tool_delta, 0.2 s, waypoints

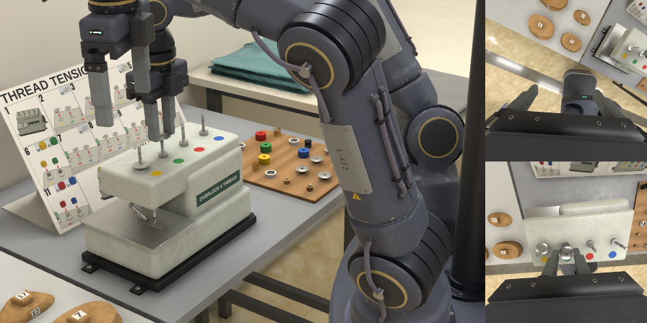R -162 567 1313, -1 100 0, 60 0 80, 29. L -166 378 982, 0 100 0, 28 0 96, 110. Base. Camera 808, -1 43 90, 100 3 0

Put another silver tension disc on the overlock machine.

R500500505500500500492 L500500500500500500500
